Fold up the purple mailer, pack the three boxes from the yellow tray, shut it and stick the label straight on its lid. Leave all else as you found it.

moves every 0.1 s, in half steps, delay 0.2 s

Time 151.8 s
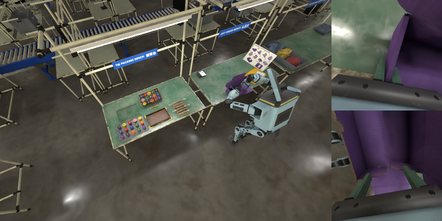C559 R789916603493600497455500589083e867877590 L734932580485593534591499542010e693877502

L495508503498494501497
L495516503
L495522503
L495530503498494504508
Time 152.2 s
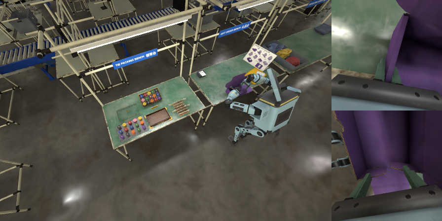C559 R789916603493600497455500589083e867877590 L734932579486593535591499541010e693878501

R502518499499498498500 L495536503
L496538500498496504508
hold
hold
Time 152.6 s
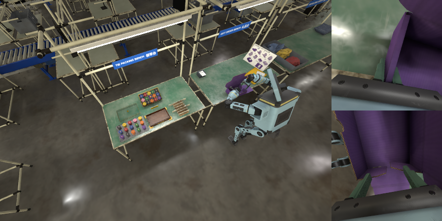C559 R789916603493600497455500589083e867877590 L734934580485592535591498542011e693878501

hold
R496514498499500498467 L496514500498496504490
R491512496 L496502500
R484510493 L496498500
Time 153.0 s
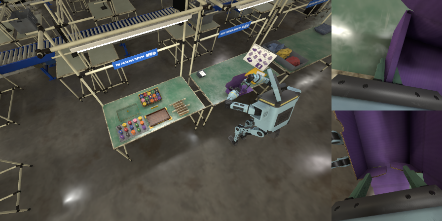C559 R789916603493600497455500589083e867877590 L734934580485593535591499542011e693879501

R482502492
R486480496
R499458503501500502500 L501500502
R527460515 L504500495
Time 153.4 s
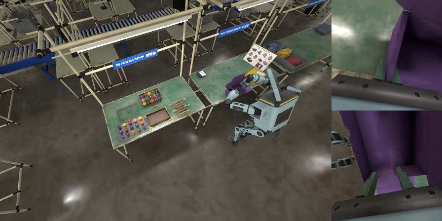C559 R786916601495600496454501589050e864877590 L733934580484593534590500543009e693879502

R553482525500502500500 L507502489
R564494532500504500500 L508502486
R565498530498508501500 L508502486
R560506516490528506500
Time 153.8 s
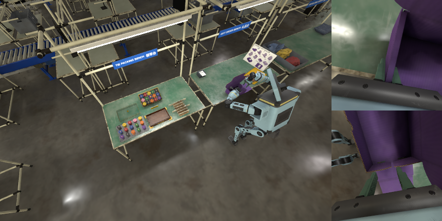C559 R793909605494600497455500590050e868874591 L734934578483593533590500544009e694879502

R552518503478550510500
R549524497473562513500e570522481
R548524496471562514500
R548522496474562515500
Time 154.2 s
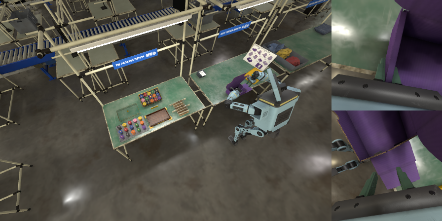C559 R806911608487598489479508598050e882876589 L735934577483593533590500544009e693879501

R546522497474564515500
R547522498472564516500 L500500500
R548522500471562514500
R547520501473562513500
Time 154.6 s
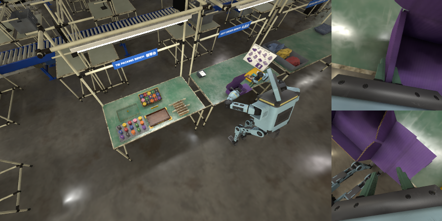C559 R816916607468593480523528593050e898880583 L735934577483593533590500544009e693879501

R547520501474562515500
R547520501474562515500
R548522503474562515500e574476451
R548522503472562516500
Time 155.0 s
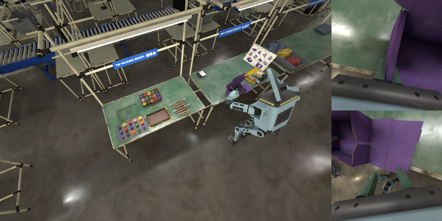C559 R825919608451585481554546570050e914882574 L735934577484593533590500544009e693879501

R549520505471562514500
R549520505473562513500
R550526506476558514500
R548552512483542510500
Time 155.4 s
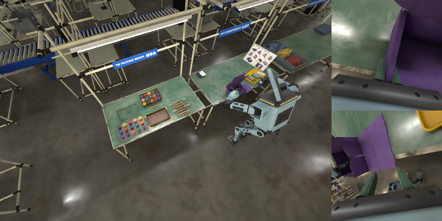C559 R836924609434575493572565523050e929876564 L735934577483593533590500544009e693879501

R540578514491520505500
R520578511
R502564503
R495556499
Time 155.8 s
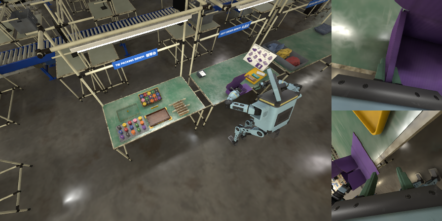C559 R845934611429571502571571497050e936872557 L735934577483593533590500544009e693879501

R489554497
R466540489
R445522481
R459498484
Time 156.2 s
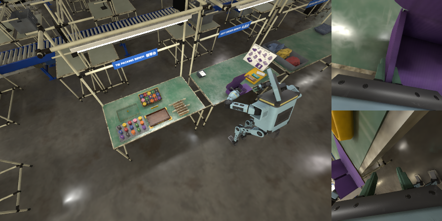C559 R845947611429571502571571497050e932881557 L735934577483593533590500544009e693879501

R485474495e505482509
R503446501
R504422502
R494412501
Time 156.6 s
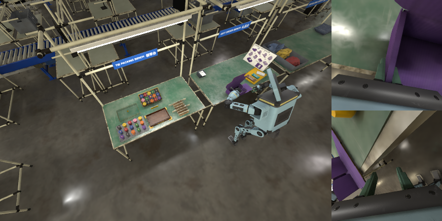C559 R837946609430571502571571498050e930883558 L735934577484593533590500544009e693879501

R483414503503496501500
R469422506509488500500
R456426511513480499500
R444432507515476503500
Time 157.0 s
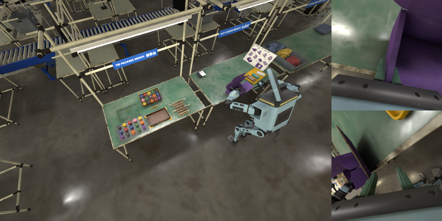C559 R836930609429571502571571499050e933874560 L735934577484593533590500544009e693879501

R443442500514476504500 L503500501501506502500
R463466496508486502500 Le497492499
hold
R497498499
